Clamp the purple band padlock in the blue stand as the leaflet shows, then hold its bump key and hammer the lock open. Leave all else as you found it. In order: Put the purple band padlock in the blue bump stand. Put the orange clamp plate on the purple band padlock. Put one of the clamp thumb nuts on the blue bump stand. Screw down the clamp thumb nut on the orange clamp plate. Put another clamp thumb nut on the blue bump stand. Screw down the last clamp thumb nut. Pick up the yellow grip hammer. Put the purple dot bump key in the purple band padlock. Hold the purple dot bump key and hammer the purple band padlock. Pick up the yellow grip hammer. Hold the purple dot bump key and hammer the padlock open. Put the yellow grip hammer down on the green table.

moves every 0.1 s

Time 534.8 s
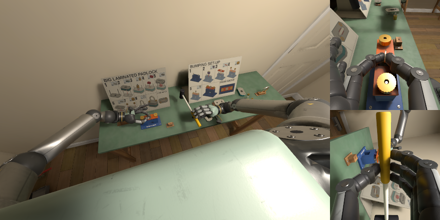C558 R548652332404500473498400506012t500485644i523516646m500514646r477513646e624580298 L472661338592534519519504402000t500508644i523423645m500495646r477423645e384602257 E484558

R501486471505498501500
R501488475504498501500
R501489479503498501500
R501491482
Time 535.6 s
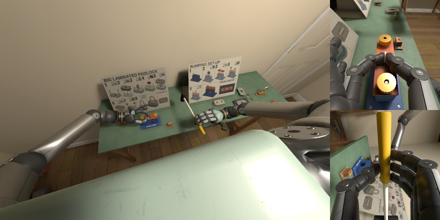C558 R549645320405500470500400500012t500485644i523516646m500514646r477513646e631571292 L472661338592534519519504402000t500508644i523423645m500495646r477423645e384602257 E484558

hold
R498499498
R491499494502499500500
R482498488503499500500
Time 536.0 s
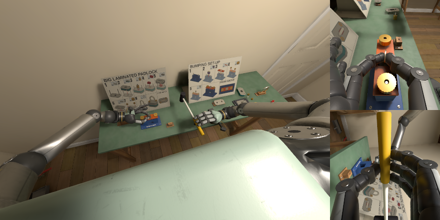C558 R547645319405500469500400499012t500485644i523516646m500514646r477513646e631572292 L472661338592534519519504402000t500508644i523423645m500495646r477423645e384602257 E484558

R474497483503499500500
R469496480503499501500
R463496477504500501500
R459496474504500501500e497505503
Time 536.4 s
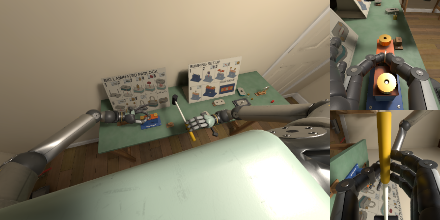C558 R532644310405501468501400495012t500485644i523516646m500514646r477513646e631573292 L472661338592534519519504402000t500508644i523423645m500495646r477423645e384602257 E484558

R457494472504500501500
R458494473504500501500
R459495472504500500500
R462495474504500500500i500487495r500490496
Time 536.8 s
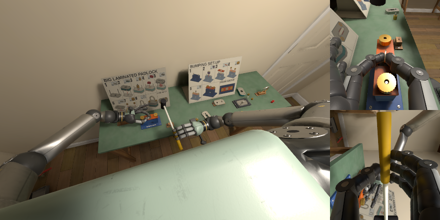C558 R514642298405501468502401490012t500485644i523516646m500514646r477513646e629576293 L473661338592534519519504402000t500508644i523423645m500495646r477423645e384602257 E484558

R464497478
R467500483502500500500
R471502488
R475503492
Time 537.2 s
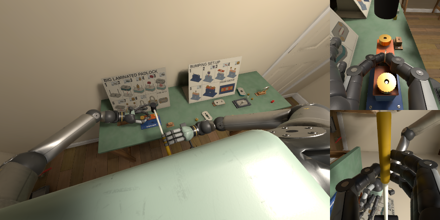C558 R501643292405502468502401488012t500485644i523516646m500514646r477513646e625583295 L473661338592534519519504402000t500508644i523423645m500495646r477423645e384602257 E484558

R479503494
R485503496
R492501498
hold
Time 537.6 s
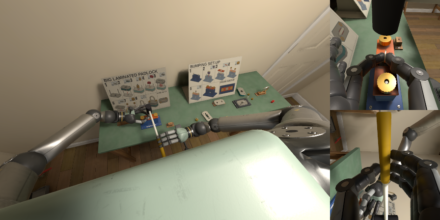C558 R495644291405502468502401488012t500485644i523516646m500514646r477513646e622588296 L473661338592534519519504402000t500508644i523423645m500495646r477423645e385602257 E484558

R500499499
hold
R500495498502500501500
R499475497509500503500
R497447497517499506500e514472502
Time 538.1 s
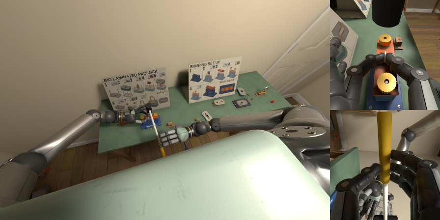C558 R495640290405502468504402483012t500485644i523516646m500514646r477513646e623586296 L473661338592534519519504402000t500508644i523423645m500495646r477423645e384602257 E484558

R495405501525499508500e522452500
R494387504527500509500e523447495
R498452498508500503500e510477497
R503540493484500495500
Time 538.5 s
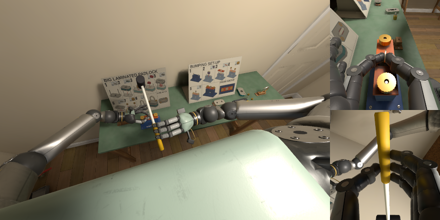C558 R494607292405503468512411457012t500485644i523514645m500514646r477515646e631569295 L473661338592534519519504402000t500508644i523423645m500495646r477423645e385602258 E484558

R503592499469500491500
R501611504464500489500
R500588503472500491500
R500500497500500500500
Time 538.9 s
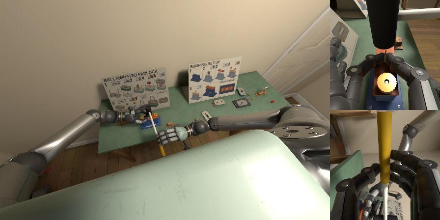C558 R495646292406501467499400501012t500485644i523516646m500514646r477513646e620590297 L473661337592534519519503402000t500508644i523423645m500495646r477423645e384602257 E484558

R500420492526500508500
R500446491522500506500i500486495r500493498
R501533495500500499500e490515505
R500563500490500497500i500489496r500489496
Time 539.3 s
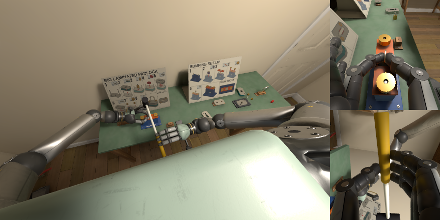C558 R495635290405502468504402482012t500484644i523515646m500514646r477514646e624583298 L472661338592534520519504402000t500508644i523423645m500494646r477423645e384602258 E484558

R500533500
R500508498499500499500
Ri500486495r500492497
hold
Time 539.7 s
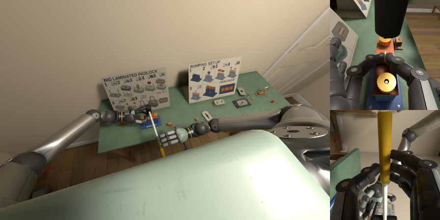C558 R495643290406502467503401487012t500484644i523516646m500514646r477513646e621588297 L473661338592534519519504402000t500508644i523423645m500495646r477423645e384602257 E484558

R499480499508500501500
R498451499518500503500
R496421503528501506500
R494399508534500510500
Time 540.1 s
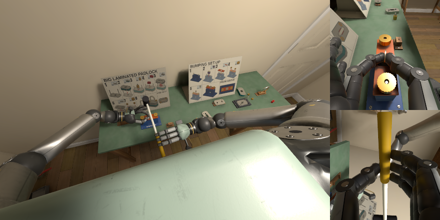C558 R494624291405505469507407464012t500484644i523516646m500514646r477513646e627577296 L473661338592534519519504402000t500508644i523423645m500495646r477423645e384602257 E484558

R493406510531499511500
R494434509522500508500
R498483502505500503500
R503536492488500497500
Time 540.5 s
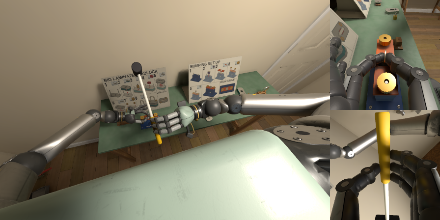C558 R492597295405505470515423438012t500484644i523515646m500514646r477514646e632565295 L473661338592534519519504402000t500508644i523423645m500495646r477423645e385602257 E484558

R506581489474500492500e486533507
R506611490464500488500e476549510
R505614491463500487500e471555508
R503569493477500492500
